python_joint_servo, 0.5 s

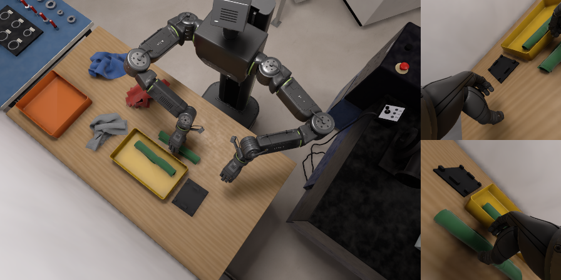R joints 105 11 -117 105 -121 69 -73, 509 27 872, 1 0 -100, 100 -4 1, 44, tips 13 11 104, 18 68 105, 4 68 105, -10 68 102, -23 70 92. L joints 89 75 -87 120 68 -62 40, 500 287 942, 0 0 -100, -98 18 0, 44, tips 13 -11 104, 18 -68 105, 3 -68 105, -11 -68 102, -23 -70 92. Torso joints 650. Base. Camera 707 331 2095, -24 -16 -96, -55 84 0
right.servo_j([1.834, 0.192, -2.049, 1.827, -2.115, 1.207, -1.267])
right.gripper.move(0.044)
right.move_thumb(0.013, 0.011, 0.104)
right.move_index(0.018, 0.068, 0.105)
right.move_middle(0.004, 0.068, 0.105)
right.move_ring(-0.010, 0.068, 0.102)
right.move_little(-0.023, 0.070, 0.092)
left.servo_j([1.547, 1.311, -1.511, 2.093, 1.183, -1.082, 0.699])
left.gripper.move(0.044)
left.move_thumb(0.013, -0.011, 0.104)
left.move_index(0.018, -0.068, 0.105)
left.move_middle(0.003, -0.068, 0.105)
left.move_ring(-0.011, -0.068, 0.102)
left.move_little(-0.023, -0.070, 0.092)
torso.move(0.650)
base.move(0.000, 0.000, 0.000)

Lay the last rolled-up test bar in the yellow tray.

right.servo_j([1.767, 0.164, -2.102, 1.821, -2.243, 1.207, -1.175])
right.gripper.move(0.041)
right.move_thumb(0.013, 0.012, 0.104)
right.move_index(0.018, 0.067, 0.105)
right.move_middle(0.004, 0.067, 0.105)
right.move_ring(-0.010, 0.067, 0.102)
right.move_little(-0.023, 0.069, 0.092)
left.servo_j([1.547, 1.312, -1.511, 2.094, 1.183, -1.083, 0.700])
left.move_thumb(0.012, -0.011, 0.105)
left.move_index(0.017, -0.068, 0.105)
left.move_ring(-0.010, -0.068, 0.102)
